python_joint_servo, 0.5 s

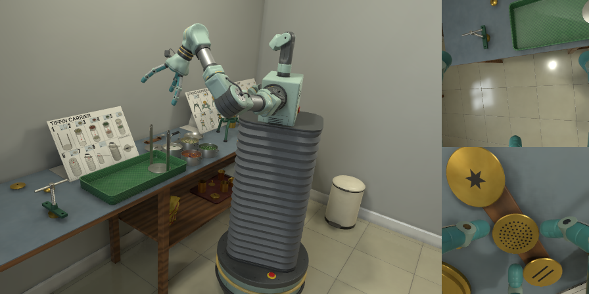R joints 37 89 -72 70 -96 67 137, 275 -701 800, -1 0 -100, 100 2 -1, 61, tips 0 -39 141, 33 19 141, -34 19 141. L joints 119 76 -71 103 -152 147 -127, 423 498 1262, 47 14 -87, 3 -99 -14, 142, tips 0 82 147, 71 -41 147, -71 -41 147. Torso joints 382. Base. Camera -127 1678 1564, 23 -90 -38, -96 -28 7
right.servo_j([0.640, 1.554, -1.256, 1.222, -1.670, 1.169, 2.399])
right.gripper.move(0.061)
right.move_thumb(0.000, -0.039, 0.141)
right.move_index(0.033, 0.019, 0.141)
right.move_middle(-0.034, 0.019, 0.141)
left.servo_j([2.071, 1.326, -1.236, 1.804, -2.659, 2.570, -2.208])
left.gripper.move(0.142)
left.move_thumb(0.000, 0.082, 0.147)
left.move_index(0.071, -0.041, 0.147)
left.move_middle(-0.071, -0.041, 0.147)
torso.move(0.382)
base.move(0.000, 0.000, 0.000)

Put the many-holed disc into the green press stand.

right.servo_j([0.624, 1.529, -1.264, 1.194, -1.653, 1.139, 2.429])
right.move_thumb(0.000, -0.038, 0.140)
right.move_index(0.032, 0.019, 0.139)
right.move_middle(-0.033, 0.019, 0.139)
